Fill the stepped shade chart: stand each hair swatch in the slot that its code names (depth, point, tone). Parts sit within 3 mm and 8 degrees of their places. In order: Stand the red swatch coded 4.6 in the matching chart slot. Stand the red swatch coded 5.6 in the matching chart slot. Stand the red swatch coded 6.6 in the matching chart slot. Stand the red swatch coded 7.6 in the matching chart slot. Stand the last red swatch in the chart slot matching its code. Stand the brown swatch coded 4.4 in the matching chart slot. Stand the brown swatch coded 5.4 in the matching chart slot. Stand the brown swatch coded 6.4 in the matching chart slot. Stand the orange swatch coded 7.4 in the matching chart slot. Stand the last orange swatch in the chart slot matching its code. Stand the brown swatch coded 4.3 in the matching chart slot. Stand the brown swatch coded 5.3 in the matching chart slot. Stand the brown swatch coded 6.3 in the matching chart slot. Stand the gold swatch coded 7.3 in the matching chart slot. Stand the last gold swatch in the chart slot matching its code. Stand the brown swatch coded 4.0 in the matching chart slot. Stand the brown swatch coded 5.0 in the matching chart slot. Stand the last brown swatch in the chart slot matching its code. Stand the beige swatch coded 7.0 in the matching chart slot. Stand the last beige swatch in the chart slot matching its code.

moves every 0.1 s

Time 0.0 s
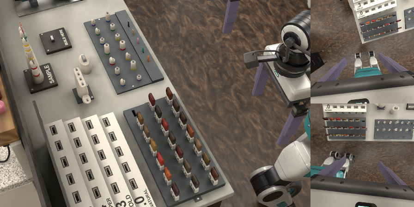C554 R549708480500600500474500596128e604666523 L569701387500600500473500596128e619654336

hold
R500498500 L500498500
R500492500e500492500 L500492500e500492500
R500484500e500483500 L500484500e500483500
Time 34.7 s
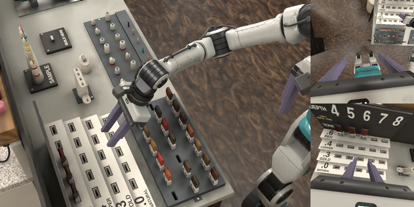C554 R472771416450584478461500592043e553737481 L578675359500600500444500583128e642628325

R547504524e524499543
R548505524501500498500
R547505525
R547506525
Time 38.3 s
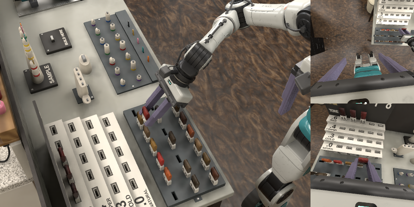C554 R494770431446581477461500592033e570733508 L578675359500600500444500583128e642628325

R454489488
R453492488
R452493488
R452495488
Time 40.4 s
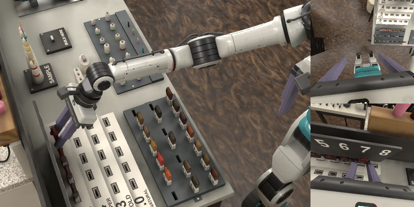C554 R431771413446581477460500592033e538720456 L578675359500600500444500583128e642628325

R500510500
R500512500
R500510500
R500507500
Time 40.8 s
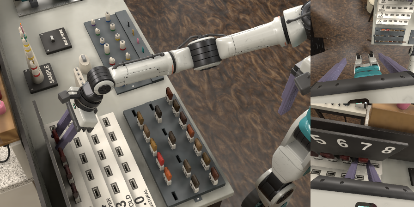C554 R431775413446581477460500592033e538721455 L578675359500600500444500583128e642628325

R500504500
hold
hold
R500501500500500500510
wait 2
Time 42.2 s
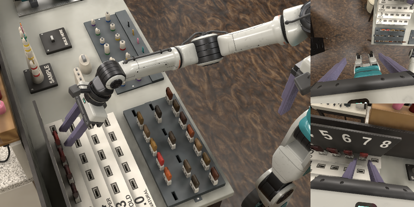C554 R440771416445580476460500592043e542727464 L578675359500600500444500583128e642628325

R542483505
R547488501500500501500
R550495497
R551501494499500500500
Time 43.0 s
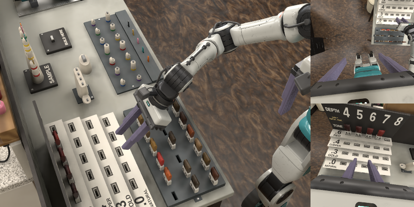C554 R483770411442578475461500592043e558739488 L578675359500600500444500583128e642628325

R549512488499499500500
R547513489
R541512490500500501500
R534511492
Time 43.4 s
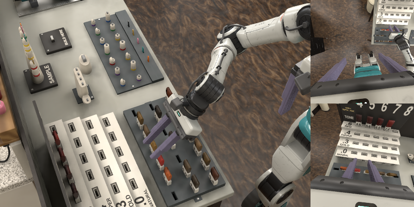C554 R502775407441577475460500592043e566745491 L578675359500600500444500583128e642628325

R524509495
R514506498
R507503499
hold
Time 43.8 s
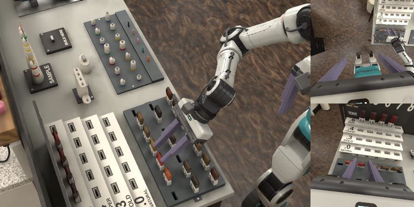C554 R508777406441577475460500592043e570747491 L578675359500600500444500583128e642628326

hold
hold
R499512500
R500525500
R500531500
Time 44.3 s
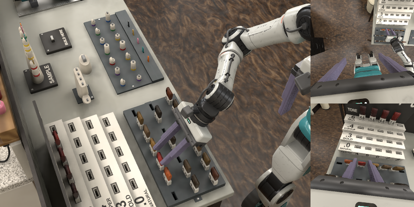C554 R508783406441577475460500592043e571748492 L578675359500600500444500583128e642628325

R500530500
R500523500
R500514500500500500460
R500507500500500501460
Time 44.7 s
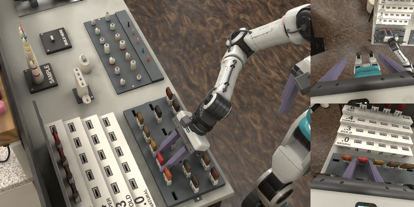C554 R508793406441577475460500592043e575750492 L578675359500600500444500583128e642628325

R500504500500500500460
hold
R500500500500500500490
R500500500500500500490
R500500500500500500490
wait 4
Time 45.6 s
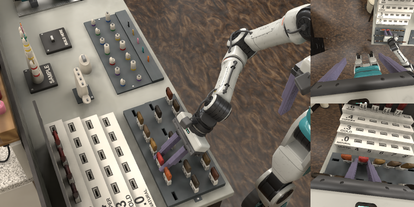C554 R508794406441577475460500592033e575750492 L578675359500600500444500583128e642628325

R500491500
R499481500
R494473498
R487467495e481492493
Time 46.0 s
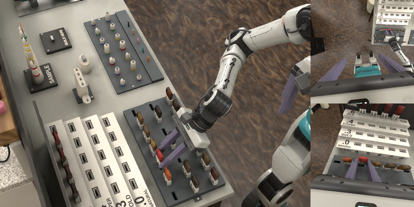C554 R507786405441577475460500592033e573749491 L578675359500600500444500583128e642628325

R478464495
R470464498
R463471506
R457481513
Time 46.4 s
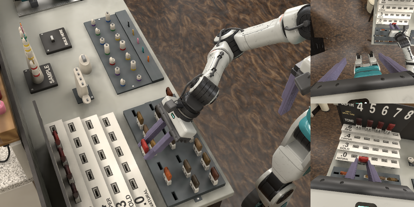C554 R494771405441577475460500592033e562744487 L578675359500600500444500583128e642628325

R454488517
R454492519
R455495521
R454496522
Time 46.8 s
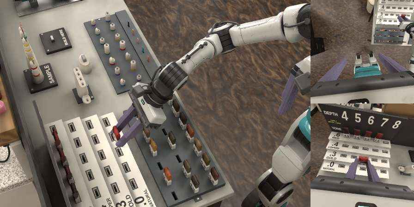C554 R474768413441577475460500592033e557738487 L578675359500600500444500583128e642628325

R454497521
R454497521
R454497521
R454499519
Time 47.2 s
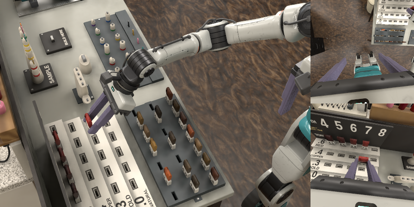C554 R453766423441577475460500592033e551733484 L578675359500600500444500583128e642628325

R453502515
R453505511500500501500
R458508505
R466510500
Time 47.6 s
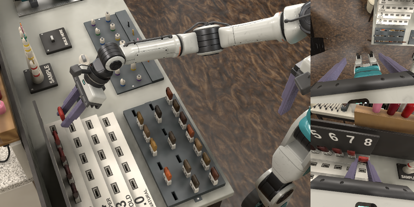C554 R433768428441577474460501592033e542726472 L578675359500600500444500583128e642628325

R477509496
R486507495
R493504497
hold
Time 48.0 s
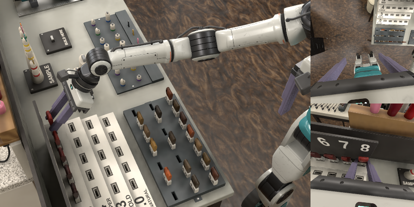C554 R425771427441576474460500592033e538720462 L578675359500600500444500583128e642628325

hold
hold
R501505500
R500510500
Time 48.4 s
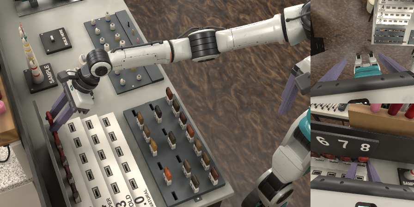C554 R425773427441576475460500592033e538721462 L578675359500600500444500583128e642628325

R500512500
R500510499
R500508500
R500504500
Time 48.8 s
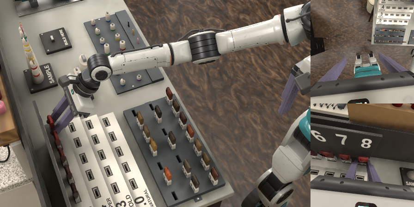C554 R425777427441576474460500592033e539721461 L578675359500600500444500583128e642628325

hold
R500501500
hold
hold
R500501500500500499510
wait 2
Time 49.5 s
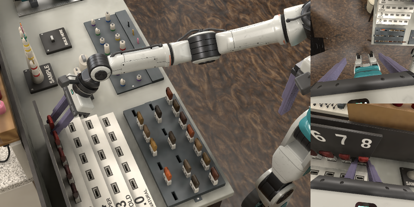C554 R425777427441577475460500592043e538721460 L578675359500600500444500583128e642628325

hold
R504496502
R511490504
R520488508500500499500
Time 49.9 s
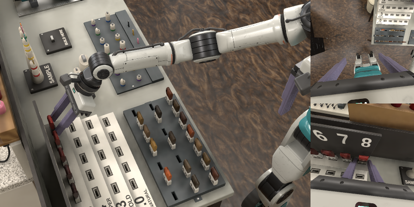C554 R428775428441577475460500592043e540724465 L578675359500600500444500583128e642628325

R531488509501500498500
R540490509501500498500
R547493509501500498500
R550497508500499497500e523506544
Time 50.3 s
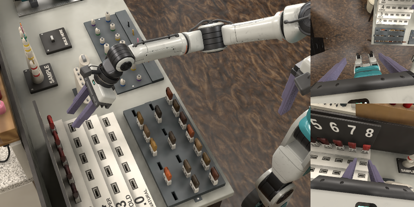C554 R444770432443578476461499592043e549731482 L578675359500600500444500583128e642628325

R550501507500499497500
R551503507501500497500
R551503507501500497500
R550503507501500497500
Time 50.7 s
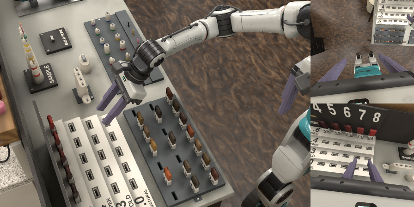C554 R467771435445581477461499592043e559731499 L578675359500600500444500583128e642628325

R550503507501500497500
R551503507501499496500
R551503507
R550504507501500497500
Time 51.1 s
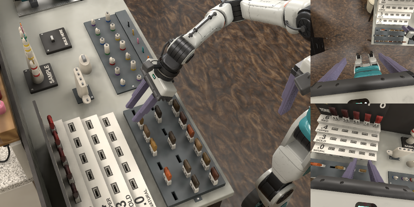C554 R490772438448583478460500592043e570726512 L578675359500600500444500583128e642628325

R550504507501500497500
R550504507501500497500
R550505507501500497500
R546506507501501497500
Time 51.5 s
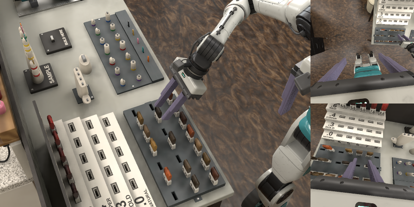C554 R512774441451585479460500592043e582726519 L578675359500600500444500583128e642628325

R539507506501501496500
R529507504502500495500
R519507503503500494500
R511505502503500494500
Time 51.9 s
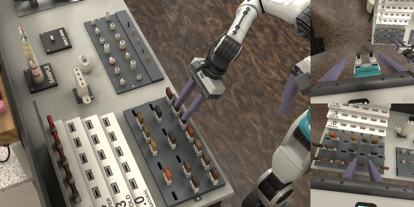C554 R526777443457588482461500592043e589727521 L578675359500600500444500583128e642628325

hold
R501501501
hold
hold
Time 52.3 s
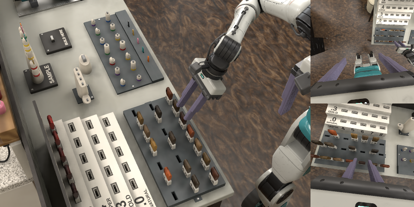C554 R527777443460590483460500592043e588727521 L578675359500600500444500583128e642628325

R499512500498500503500
R499525500497500506500
R500530500498500505500
R501529500
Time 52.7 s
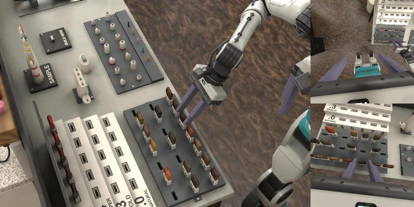C554 R527786443455587480460500592043e595731521 L578675359500600500444500583128e642628325

R500523500
R500515500500500500460
R500507500500500500460
R500503500500500500460
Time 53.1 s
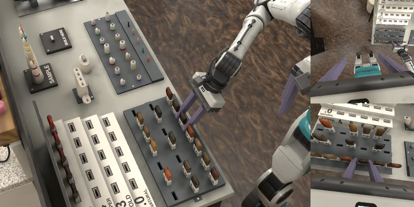C554 R527793443454587480460500592043e598733520 L578675359500600500444500583128e642628325

hold
hold
R500500500500500500490
R500500500500500500490
R500500500500500500490
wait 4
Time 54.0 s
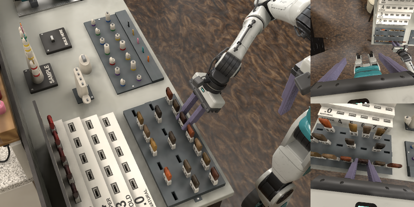C554 R527794443454587480460500592033e598733520 L578675359500600500444500583128e642628325

R500491500
R499480499
R493472496
R484468492
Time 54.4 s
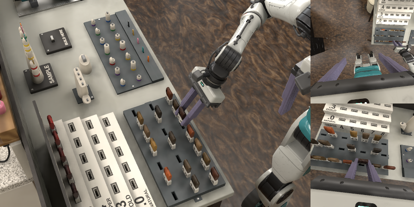C554 R524784442454587480460500592033e594732520 L578675359500600500444500583128e642628325

R476468485
R471471478e451490487
R469478474e450488483
R469486472e461502475
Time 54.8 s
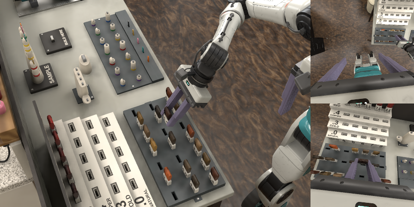C554 R512773433454587481461499592033e574728514 L578675359500600500444500583128e642628325

R468491468e470519464
R467494462
R465495460499500501500
R465495460
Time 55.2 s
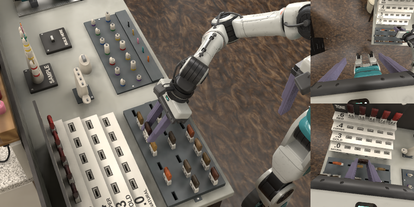C554 R497771416455587481461500592033e561736495 L578675359500600500444500583128e642628325

R465496460
R465496460
R465496461
R465498461
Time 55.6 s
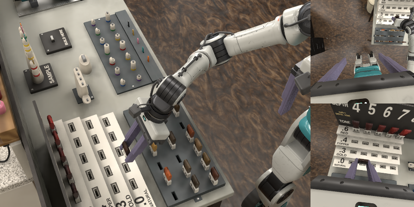C554 R482770399455587481460500592033e551737474 L578675359500600500444500583128e642628325

R465501461
R465504461
R468507466
R473510472
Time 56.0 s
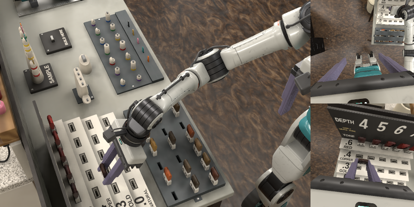C554 R467772383455587481460500592033e545733453 L578675359500600500444500583128e642628325

R480511479
R486509487
R492506493
hold
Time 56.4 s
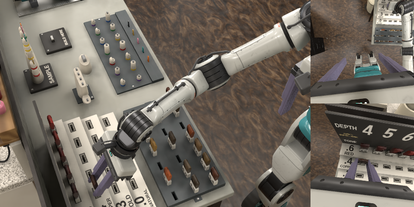C554 R462776377454587480460500592033e544730445 L578675359500600500444500583128e642628325

hold
hold
R500501501
R500505500
R500509500
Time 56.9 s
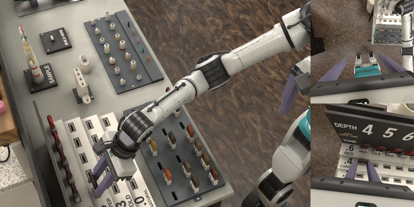C554 R462777377454587480460500592033e544730445 L578675359500600500444500583128e642628325

R500511500
R500511500
R500508500
R500505500
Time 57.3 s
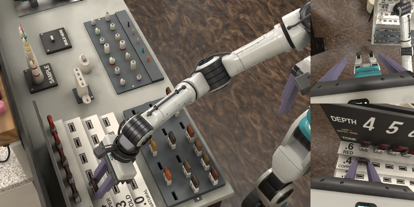C554 R462781377454587480460500592033e545731445 L578675359500600500444500583128e642628325

hold
hold
R500501500500500500510
hold
hold
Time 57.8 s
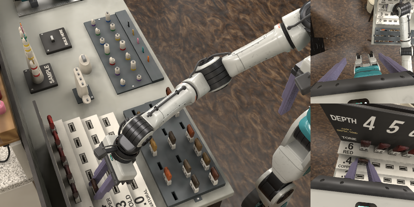C554 R462781377454586480460500592038e545732445 L578675359500600500444500583128e642628325

hold
R501499500
R507493503
R515488506
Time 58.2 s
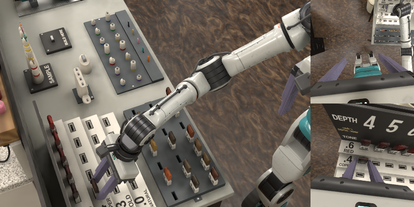C554 R464780378454586480460500592043e545732446 L578675359500600500444500583128e642628325

R524487508
R533488509
R541490510
R546493510e509513525
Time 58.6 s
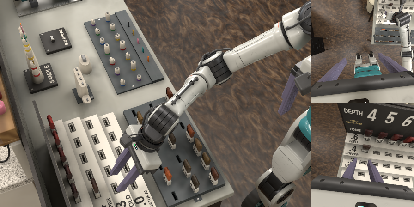C554 R480775382453586480460500592043e548738456 L578675359500600500444500583128e642628325

R547497509
R548500508
R548500508
R548500508
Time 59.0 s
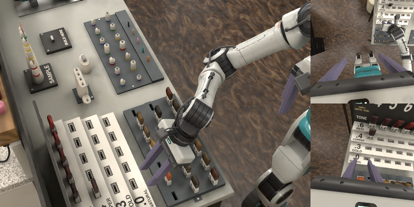C554 R502774386453586480460500592043e554744465 L578675359500600500444500583128e642628325

R548501508
R549502508
R549501507
R548501507
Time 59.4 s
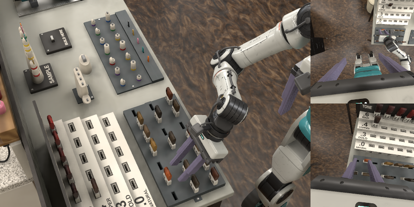C554 R523774389454586480460500592043e560749470 L578675359500600500444500583128e642628325

R548503507
R547504508e513508504
R542505507
R534506506
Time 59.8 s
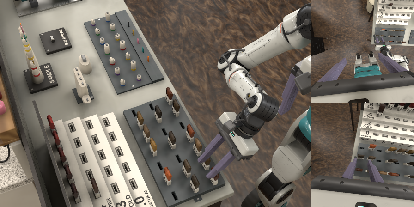C554 R543775393454586480460500592043e566753472 L578675359500600500444500583128e642628325

R524506504
R515505502
hold
R502501500
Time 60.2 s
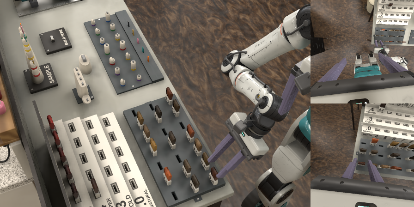C554 R548777394454586480460500592043e570755472 L578675359500600500444500583128e642628325

hold
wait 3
R499500499
hold
hold
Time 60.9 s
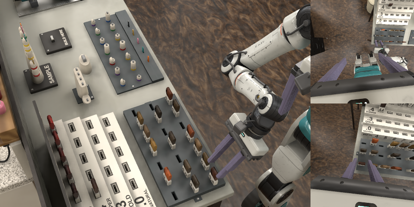C554 R548777393454587480460500592043e570755472 L578675359500600500444500583128e642628325

hold
R500512500
R500525500
R500530500
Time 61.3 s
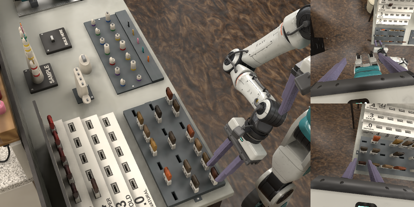C554 R548784393454587480461500592043e571755475 L578675359500600500444500583128e642628325

R500529500
R500523500
R500515501500500500460
R500508500500500500460
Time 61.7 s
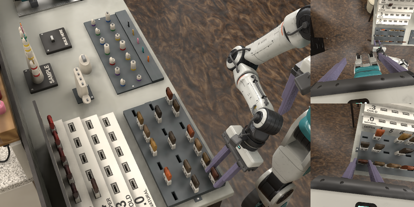C554 R548793393454587480461500592043e575756479 L578675359500600500444500583128e642628325

R500503500500500500460
hold
R500500500500500500465
hold
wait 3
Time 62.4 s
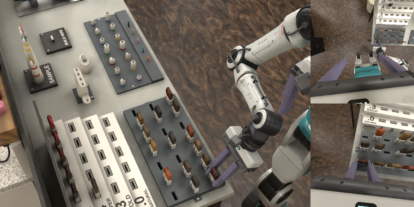C554 R548794393454587480461500592033e575756479 L578675359500600500444500583128e642628325

R500490500
R499480499e491497494
R494471497
R487464495
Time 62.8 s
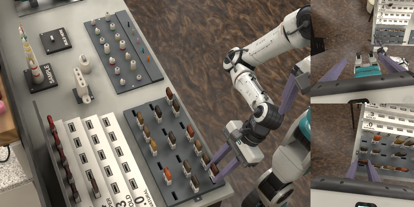C554 R546784393454587480460500592033e572755476 L578675359500600500444500583128e642628325

R479460494
R471461494
R460470496
R452481499
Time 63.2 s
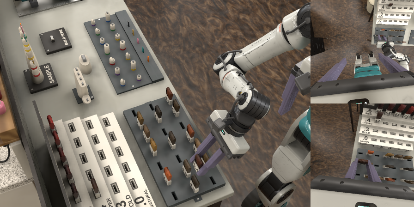C554 R531769390454587481460500592033e562751467 L578675359500600500444500583128e642628325

R447491502
R446497504
R446500504
R446502504
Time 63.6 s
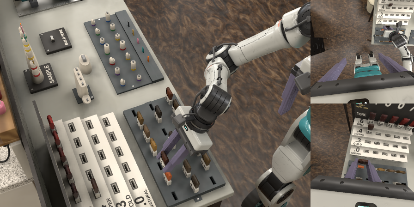C554 R507767392455587481460500592033e556745469 L578675359500600500444500583128e642628325

R446503504
R446503504
R446503504
R446504503
